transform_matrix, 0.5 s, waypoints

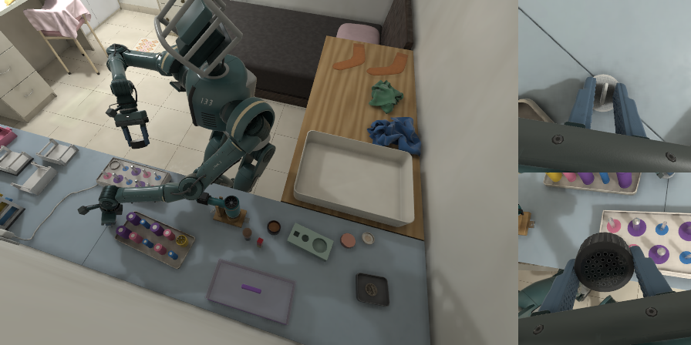R 365 -119 232, 32 52 -79, 76 -64 -12, 57. L 645 -40 22, 41 -22 -89, -49 -87 -1, 21. Base. Camera 441 648 1005, -37 -37 -85, -72 69 1
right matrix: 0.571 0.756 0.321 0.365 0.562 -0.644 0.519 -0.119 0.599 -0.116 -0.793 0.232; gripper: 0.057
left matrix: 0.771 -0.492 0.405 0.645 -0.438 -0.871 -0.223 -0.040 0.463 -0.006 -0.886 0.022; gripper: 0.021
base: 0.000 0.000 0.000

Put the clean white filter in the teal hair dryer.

right matrix: 0.570 0.757 0.320 0.365 0.564 -0.644 0.517 -0.119 0.597 -0.114 -0.794 0.232; gripper: 0.047
left matrix: 0.774 -0.486 0.406 0.645 -0.433 -0.874 -0.220 -0.040 0.462 -0.006 -0.887 0.022; gripper: 0.000
